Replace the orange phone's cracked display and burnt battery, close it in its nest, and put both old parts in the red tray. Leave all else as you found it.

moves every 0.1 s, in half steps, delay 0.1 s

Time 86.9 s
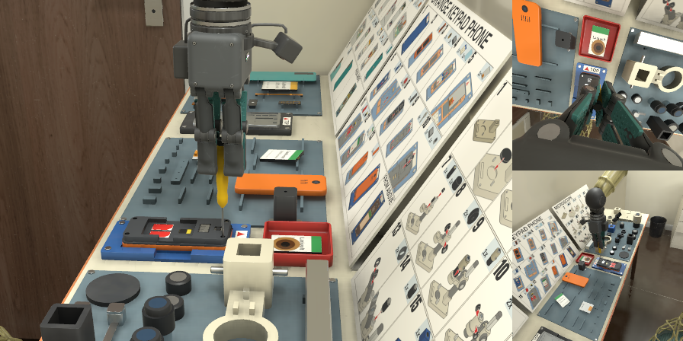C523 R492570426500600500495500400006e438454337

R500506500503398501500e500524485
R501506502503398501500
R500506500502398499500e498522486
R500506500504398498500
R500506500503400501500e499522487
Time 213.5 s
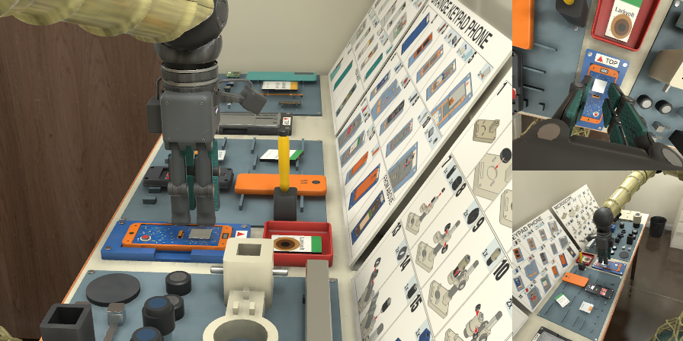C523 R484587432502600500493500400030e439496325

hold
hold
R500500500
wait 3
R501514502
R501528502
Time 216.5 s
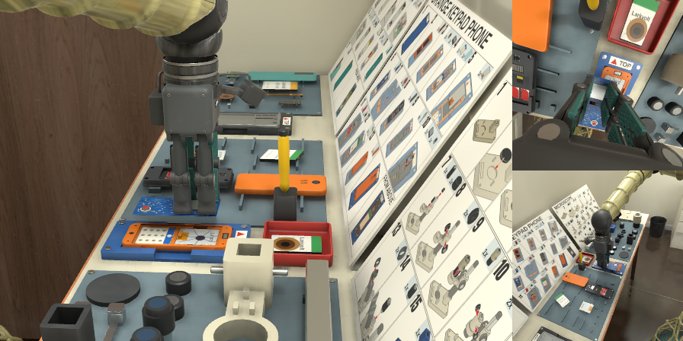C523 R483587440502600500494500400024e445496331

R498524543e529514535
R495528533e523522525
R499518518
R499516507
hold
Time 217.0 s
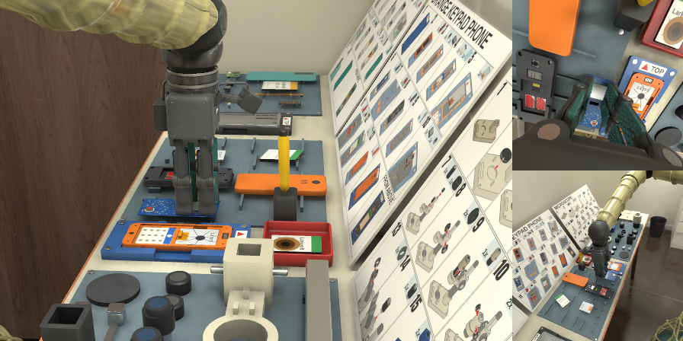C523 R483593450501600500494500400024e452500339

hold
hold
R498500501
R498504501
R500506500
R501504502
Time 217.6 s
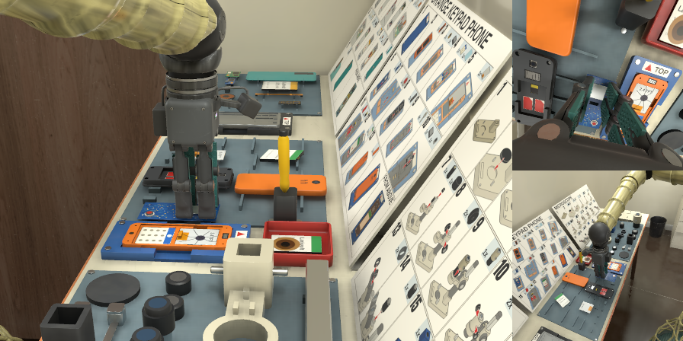C523 R482595450502600500494500400024e452501339

R501504502
R500504500
R500504500
R500500500
hold
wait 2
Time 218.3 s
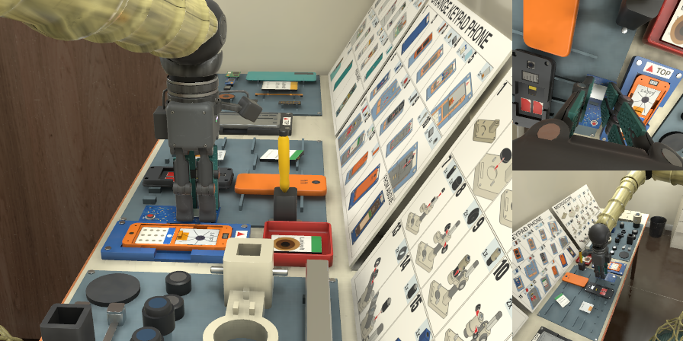C523 R482596450502600500494500400024e452501340

hold
hold
R498500501500500500510
R498500501500500500507
hold
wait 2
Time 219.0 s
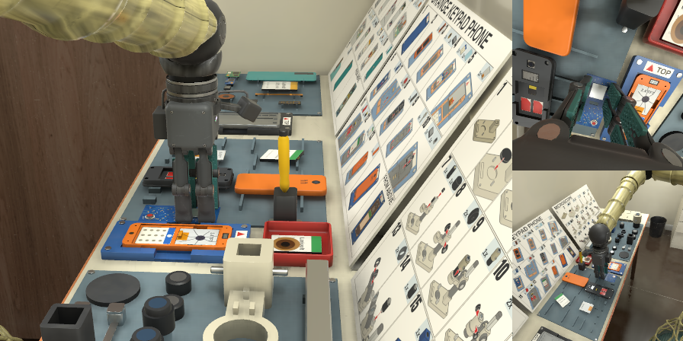C523 R482596450502600500494500400031e452501339

hold
R501494502
R500490500
R500482500
R500478496500500500497
R502474486
R502474475498500501497
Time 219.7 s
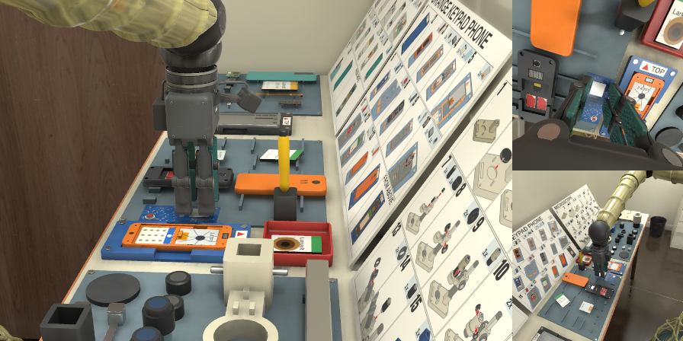C523 R482592450502600500494500400027e452499339

R502476462e473488466
R504482452e465496459
R504492447e463498458
R503500450
R503502459500500500500
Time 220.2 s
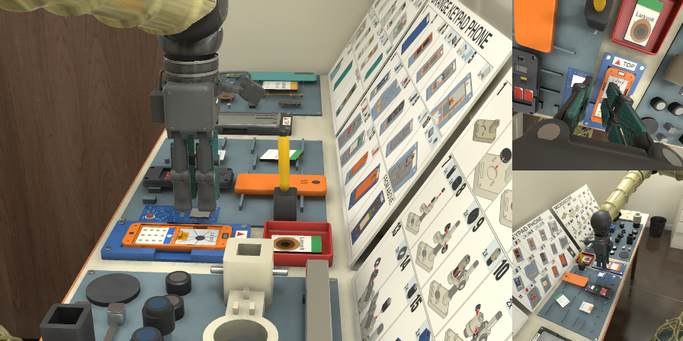C523 R483587439502600500494500400024e444496330

R504504470500500500497
R501506484
R501504493
hold
R500500500
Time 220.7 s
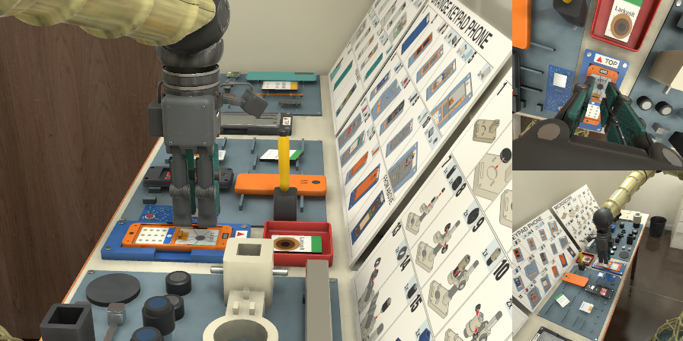C523 R484588432501600500494500400021e439496325

hold
hold
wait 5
R499514503
R499528503
R498528501e503518503
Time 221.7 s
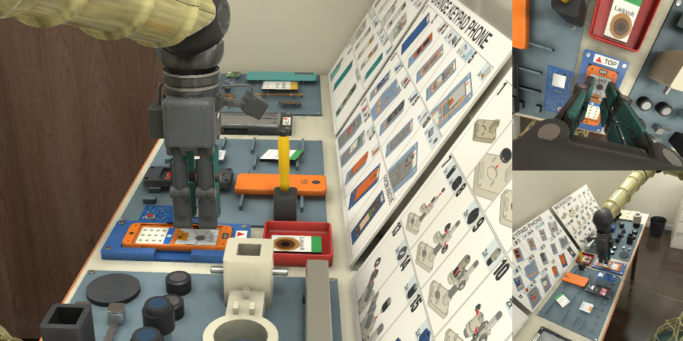C523 R484589432501600500494500400021e440496325

R498520501e502518499
R498512501
hold
hold
R500502500500500500490
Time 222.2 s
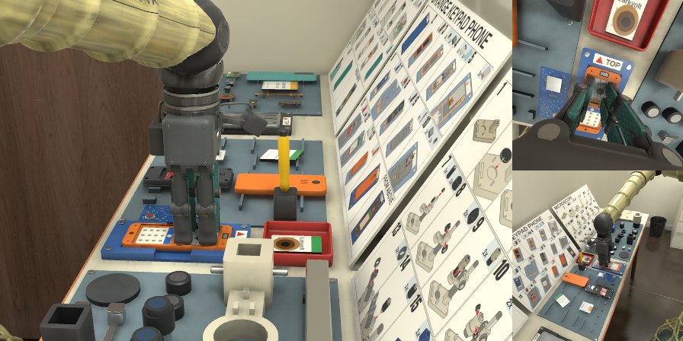C523 R484594432502600500494500400021e440499326

R500502500500500500490
R498502501500500500492
hold
hold
R500502500500500500495
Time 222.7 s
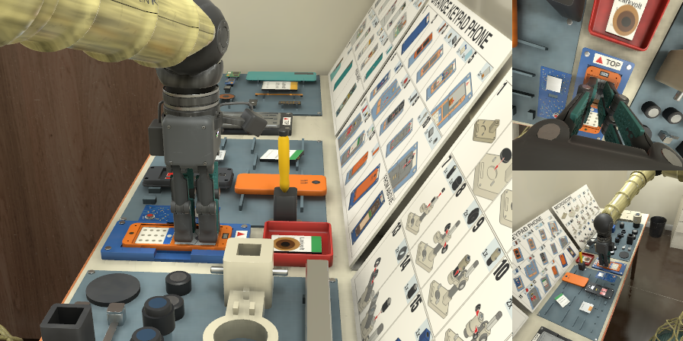C523 R484594432502600500494500400013e440499326

hold
hold
R500496500
R500490500
R501484502
R504478500
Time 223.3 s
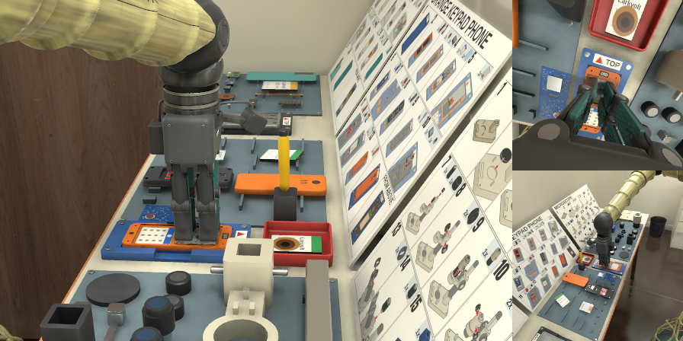C523 R484593432502600500494500400013e440499325

R515476500
R528476498
R543482498e508496507
R557488495e512500512
R570498494e516504517
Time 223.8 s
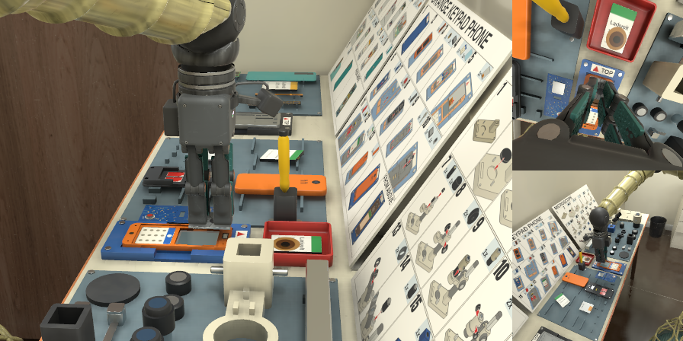C523 R490587431502600500494500400013e441496326

R579504494
R574508492
R564508495e520504519
R547512496e514512516
R534514497
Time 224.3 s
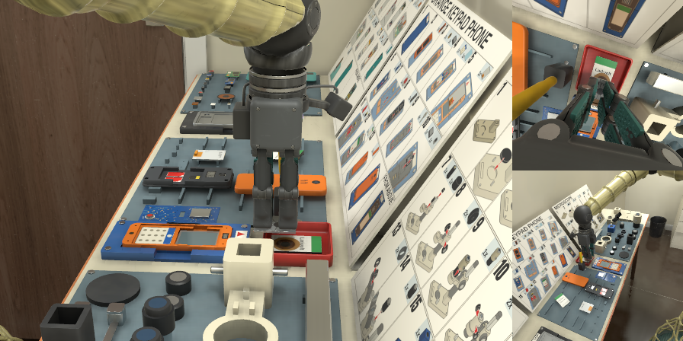C523 R509588429501600500494500400013e446497332

R519512498
R509502500
hold
hold
hold
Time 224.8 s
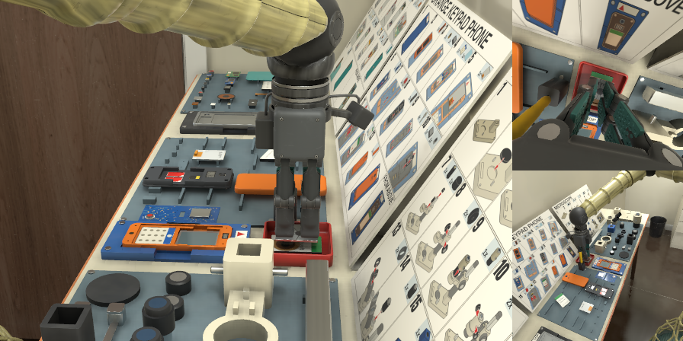C523 R514590429502600500494500400013e448498334

hold
R500504500
R500508500
R500508500
R500508500
R498508501
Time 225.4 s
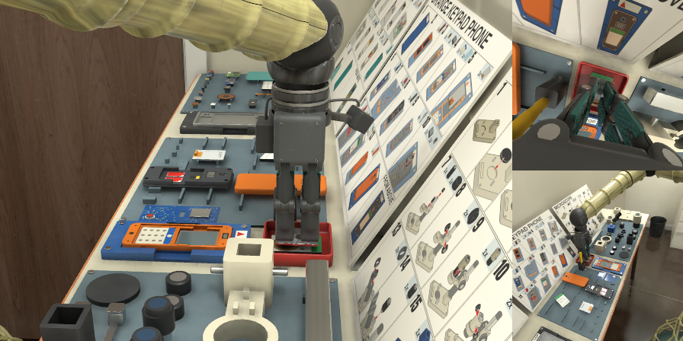C523 R514592429501600500494500400013e448498334

R498508501
R500506500
R500506500
R501506502
R500500500
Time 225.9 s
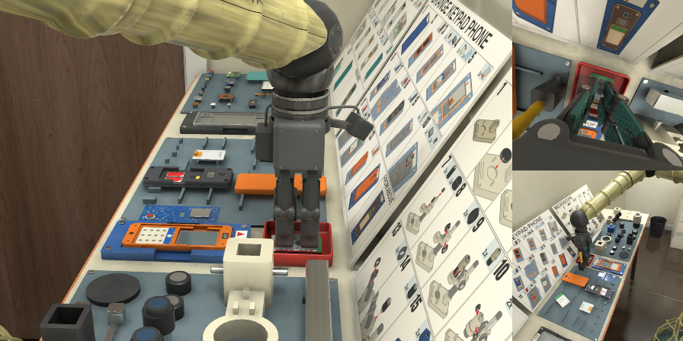C523 R514594429502600500494500400013e448499335

hold
hold
hold
R499500503
hold
R501500502500500500510
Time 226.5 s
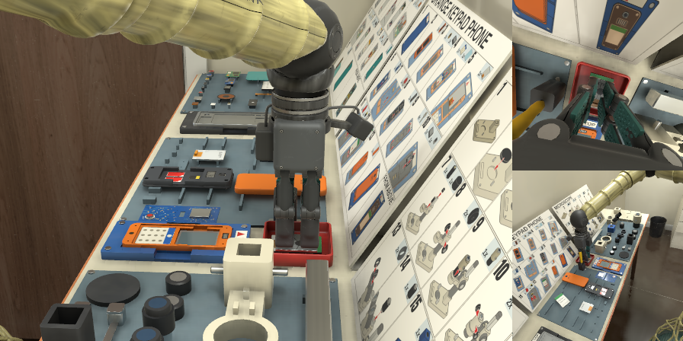C523 R514594429501600500494500400013e448499335

R500500500500500500508
hold
hold
hold
hold
R500494500
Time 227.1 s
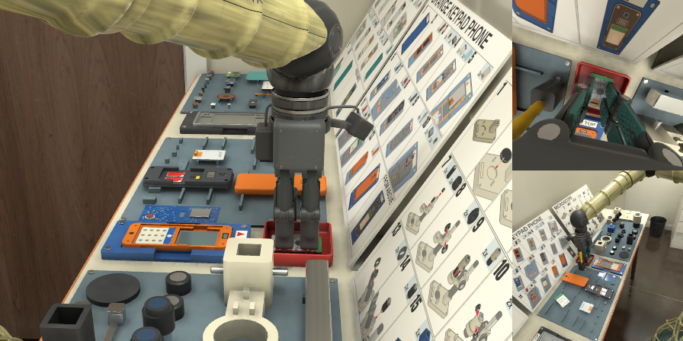C523 R514594429501600500494500400021e448499335

R498490501
R499482503
R495478503
R484476503
R469478504e486492484
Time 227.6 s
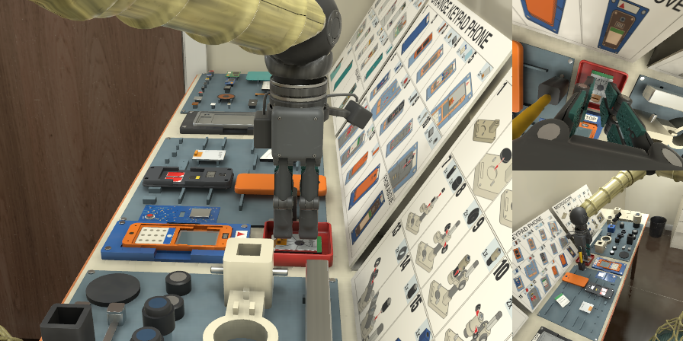C523 R513590429502600499494500400021e448497334

R454480506e482494480
R441484510e482492480
R429490524e491490491
R427494543e502496504
R443498568e525502526
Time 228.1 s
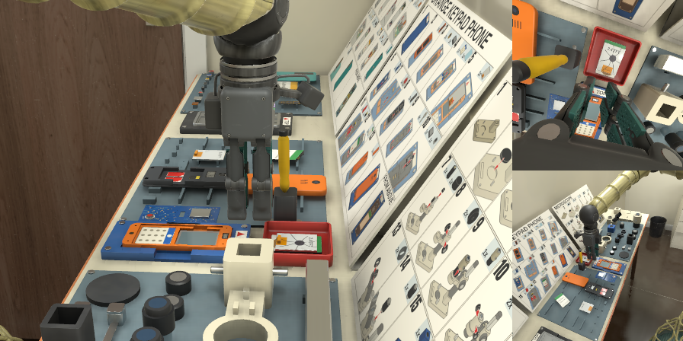C523 R498586433502600500494500400021e444494330

R462498586e542504549
R478496596e553496568
R482500599e555504572
R486492599e553504577
R486496599e550502580
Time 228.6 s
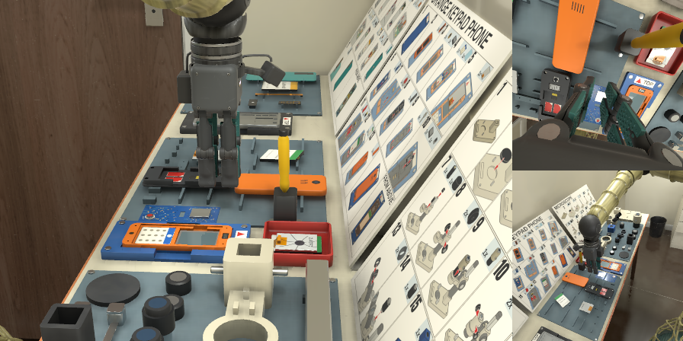C523 R489584457502600499494499400021e455494344

R485500597e547504577
R487494596e542502577
R486498594e539508579
R486504593e536508583
R489504580e529504572
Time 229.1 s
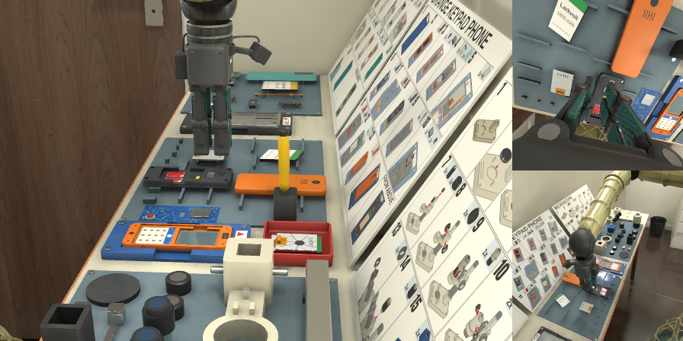C523 R485585484501600499494500400021e468496366

R489508567e522514562
R490510551
R496510535
R498508521
R498506510
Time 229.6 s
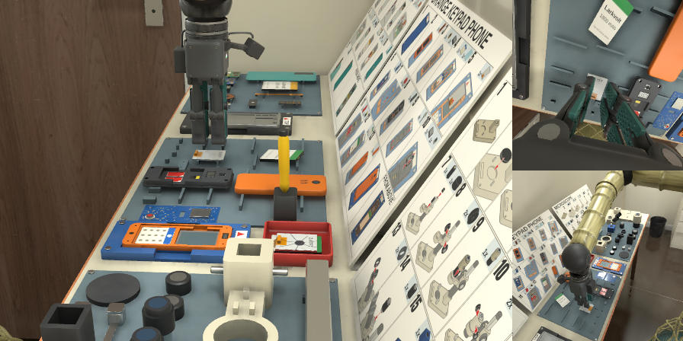C523 R483587498501600500494500400021e474497382

hold
hold
hold
hold
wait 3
R498516501
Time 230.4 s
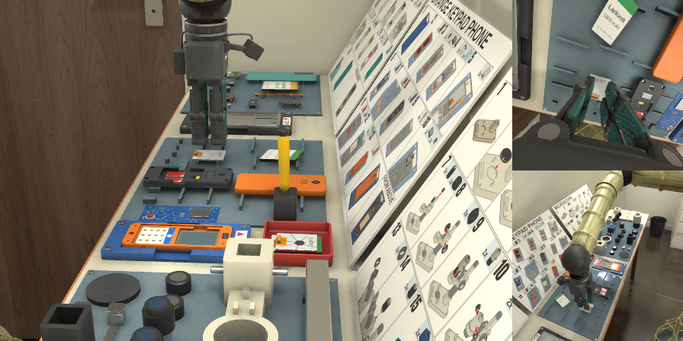C523 R483588499501600500494500400021e474498383

R496530502e503522505
R496530502e503522505
R498522501e501514506
R500510500e500506500
Re501504502
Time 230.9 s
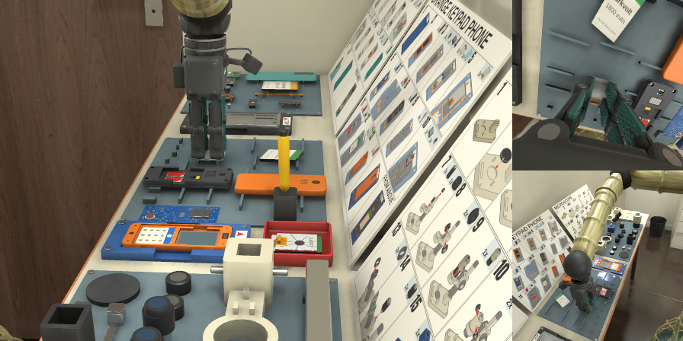C523 R483593499501600500494500400021e474502384

hold
hold
R500504500500502500490
R500504500500502500490
R500504500498500501490
